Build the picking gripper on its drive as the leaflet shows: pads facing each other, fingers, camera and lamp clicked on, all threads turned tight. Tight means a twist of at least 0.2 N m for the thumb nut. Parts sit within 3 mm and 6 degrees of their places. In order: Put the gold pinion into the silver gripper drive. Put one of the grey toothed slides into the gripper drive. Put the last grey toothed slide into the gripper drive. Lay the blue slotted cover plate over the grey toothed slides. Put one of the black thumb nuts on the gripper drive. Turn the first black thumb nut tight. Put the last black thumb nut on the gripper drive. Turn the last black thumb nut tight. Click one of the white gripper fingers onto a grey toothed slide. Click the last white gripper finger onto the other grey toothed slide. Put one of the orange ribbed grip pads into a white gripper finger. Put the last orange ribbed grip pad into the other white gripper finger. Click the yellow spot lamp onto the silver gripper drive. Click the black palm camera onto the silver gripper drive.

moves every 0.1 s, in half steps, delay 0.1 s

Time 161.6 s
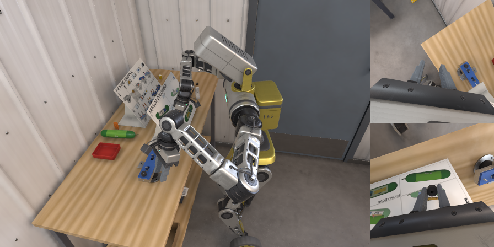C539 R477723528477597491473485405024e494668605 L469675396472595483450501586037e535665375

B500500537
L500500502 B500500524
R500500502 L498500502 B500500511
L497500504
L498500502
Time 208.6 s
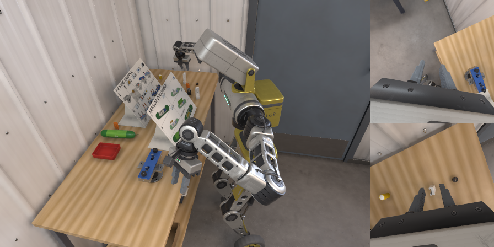C539 R486729690515594531590500457037e536672631 L482676385475595480439501579037e550665373

R492548499
R496560499500500502500
R500564500
R498560500
R500544500
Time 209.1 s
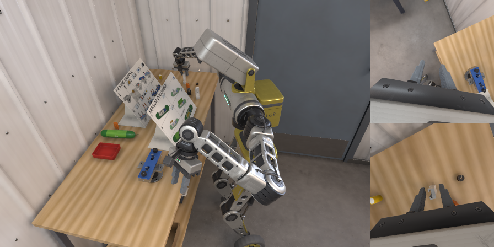C539 R485742690515594531590500456034e532673630 L482675385475595480439501579037e550665373

R500530500
hold
R500504500
hold
hold
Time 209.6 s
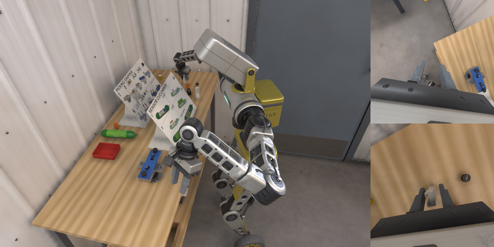C539 R485750690515594531590500456034e529674629 L482676385475595480439501579037e550665373

R500500500500500500466
hold
hold
hold
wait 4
R498484498
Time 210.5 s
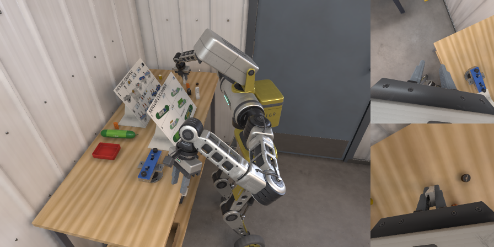C539 R485750690515594531590500456014e529674629 L482676385475595480439501579037e550665373

R497466495500498500500
R485446477498492500500
R472434457496484499500
R463430441496480501500
R456434430495480503500
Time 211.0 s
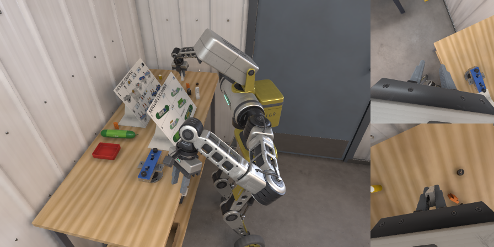C539 R480737683512595530593500464014e534672630 L482675385475595479439501579037e550665373

R451438425495480505500
R449440423495478505500
R448442423497478506500
R448444423497478508500
R448446421496478510500
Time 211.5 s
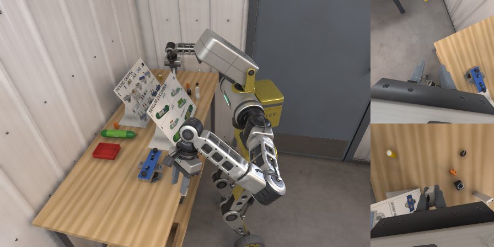C539 R466719662500596529599504484014e537671631 L482675385475595479439501579037e550665373

R446446420496478510500
R446446419496478510500
R446448419496478510500
R448448417496478512500
R451450415498480510500
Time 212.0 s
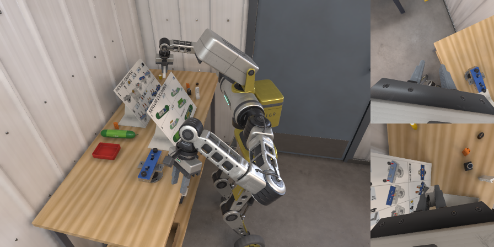C539 R450703637484596524599515507014e529669629 L482676385475595479439501579037e550665373

R453452414498478510500
R455454412496478510500
R460456409497478508500e460482484
R463458405497478508500
R467460404497480506500
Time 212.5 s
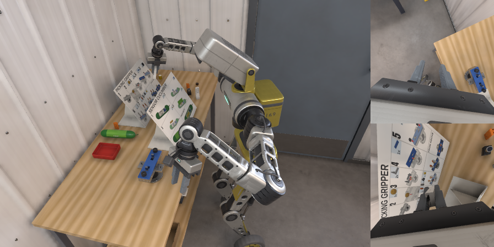C539 R438690612471594517593523527014e517666625 L482675385475595479439501579037e551665373

R471464400497480504500
R476466399497478504500
R480468398496478501500
R484472396496478499500
R486476395498480500500e453474462
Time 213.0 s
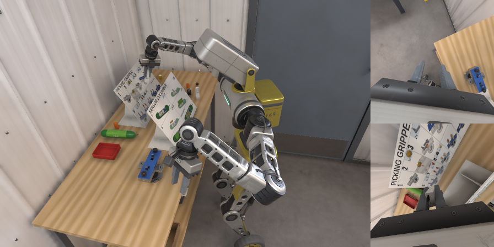C539 R432681584467594508586526545014e502661617 L482675385475595479439501579037e551665373

R491480393498480500500
R497482392498480498500
R501486391501480496500
R505490391503480496500
R509492392503480494500
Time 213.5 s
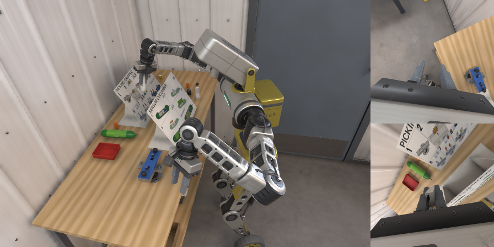C539 R431677556468595503577524559014e492656607 L482675385475595479439501579037e550665373

R513494393503478494500e463474439
R515498393505480495500e471464439
R517502395505480497500e472470433
R517506395507480497500
R517512395509482495500
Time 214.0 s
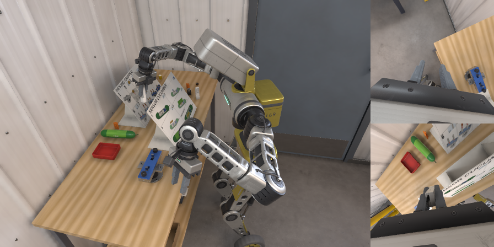C539 R435676524473596502564517575014e480648584 L482676385475595479439501579037e550665373

R516518397509482497500
R518526400508480499500
R518534402510480500500
R515544405510480502500
R512556413510480504500
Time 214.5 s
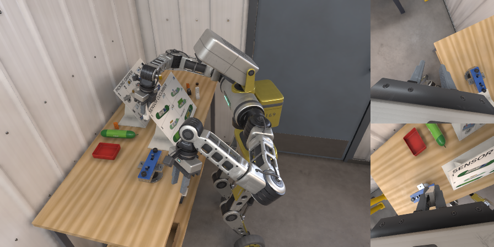C539 R440683498474596506550508586014e475647565 L482675385475595479439501579037e550665373

R510568423510480504500
R508580438508482503500
R508592453508482503500
R505596470506480503500
R501590482506482503500
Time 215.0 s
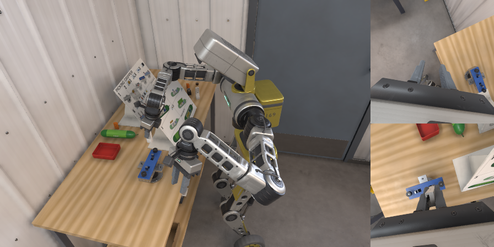C539 R442705481470595509534501594014e473655547 L482676385475595479439501579037e550665373

R501568492504488503500
R500542498
R500518502
R500506502
hold
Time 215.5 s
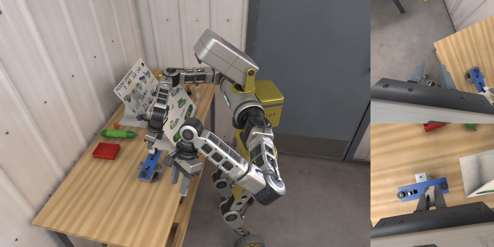C539 R442719479467594509527500596014e472663545 L482675385475595480439501579037e550665373

R500500500500498500500
hold
hold
hold
R500506500
R500510500
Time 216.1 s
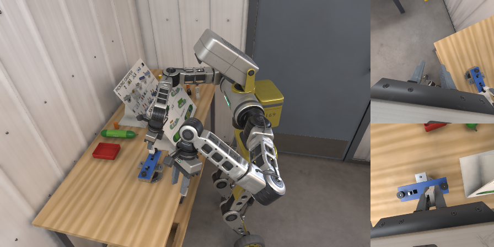C539 R442719479467594509526500597014e472663546 L482676385475595480439501579037e550665373

R500512500
R500512500
R500512500
R500512500
R500508500
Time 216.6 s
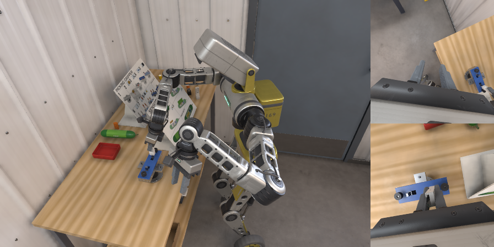C539 R442722479467594509526500597014e471665546 L482675385475595480439501579037e550665373

R500504500
hold
hold
R500506500
R500514500
R500516500
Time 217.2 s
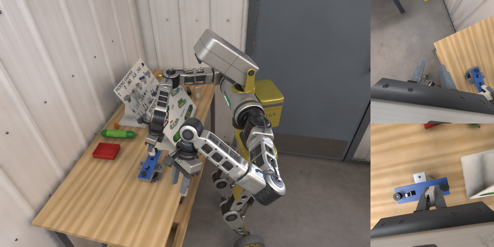C539 R442724479467594509526500597014e471665546 L482675385475595480439501579037e550665373

R500514500
R500516500
R500518500
R500522500
R500526500
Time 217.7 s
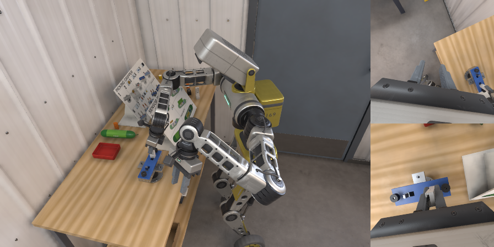C539 R442727479467594509526500597014e471667545 L483675385475594479439501579037e550665373

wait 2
R500520500500498498500
R500514500
R500508500
R500504500
hold
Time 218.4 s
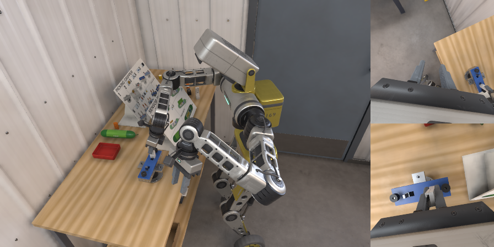C539 R442727479467594509525500597014e471667545 L483676385475595480439501579037e550665373

hold
R500500500
R500496500
R500494500
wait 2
R500496500500500500530
hold
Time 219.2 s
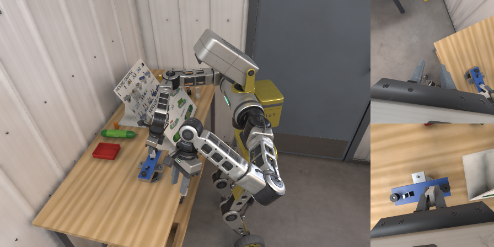C539 R442726479467594508525500597028e471667546 L482675385475595480439501579037e550665373

hold
hold
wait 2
R500486500
R500468500
R500448500
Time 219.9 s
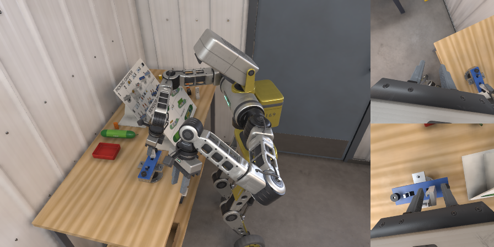C539 R442725479468594509525500597044e471666546 L482676385475595480439501579037e550665373

R502436502
R505432509
R511434520
R525446548500502500500
R540460577
